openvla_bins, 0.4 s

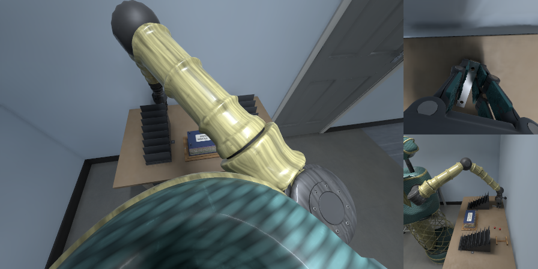R -273 -178 1002, 0 59 81, 99 14 -10, 17. Base. Head -30 54. Camera 1477, 0 -59 -81

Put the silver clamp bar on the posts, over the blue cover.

135 93 76 130 116 131 0 128 128 128 128 128
